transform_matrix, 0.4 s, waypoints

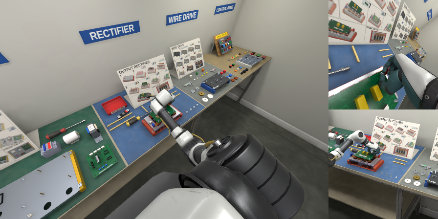R 504 -444 81, 5 -7 -100, 61 -79 9, 1, tips 17 35 106, 19 58 108, 7 44 74, -10 40 66, -21 39 59. Base. Head -39 48. Camera 52 -54 698, 52 -42 -75, -63 -77 0
matrix: 0.792 0.609 0.049 0.504 0.611 -0.789 -0.073 -0.444 -0.006 0.088 -0.996 0.081; gripper: 0.001; thumb: 0.017 0.035 0.106; index: 0.019 0.058 0.108; middle: 0.007 0.044 0.074; ring: -0.010 0.040 0.066; little: -0.021 0.039 0.059
base: 0.000 0.000 0.000
head: -0.685 0.838

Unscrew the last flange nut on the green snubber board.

matrix: 0.658 0.751 0.060 0.506 0.753 -0.655 -0.061 -0.445 -0.006 0.086 -0.996 0.080; gripper: 0.000; thumb: 0.018 0.038 0.104; index: 0.019 0.053 0.105; middle: 0.007 0.044 0.071; ring: -0.010 0.040 0.063; little: -0.021 0.039 0.057
